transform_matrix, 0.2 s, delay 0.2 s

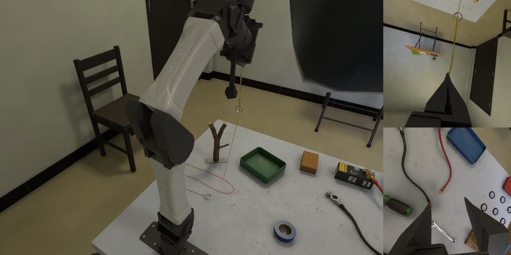R 338 -305 138, 49 5 -87, 70 -63 35, 75. L 413 297 407, 86 9 -49, -11 99 0, 0. Camera -214 51 658, 68 46 -57, 55 -84 -1
right matrix: 0.527 0.696 0.487 0.338 0.778 -0.626 0.053 -0.305 0.342 0.351 -0.872 0.138; gripper: 0.075
left matrix: -0.492 -0.105 0.864 0.413 -0.050 0.994 0.092 0.297 -0.869 0.002 -0.495 0.407; gripper: 0.000

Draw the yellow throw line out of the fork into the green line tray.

right matrix: 0.527 0.696 0.488 0.338 0.778 -0.626 0.053 -0.305 0.342 0.351 -0.872 0.138
left matrix: -0.385 -0.005 0.923 0.435 0.006 1.000 0.007 0.271 -0.923 0.008 -0.385 0.444
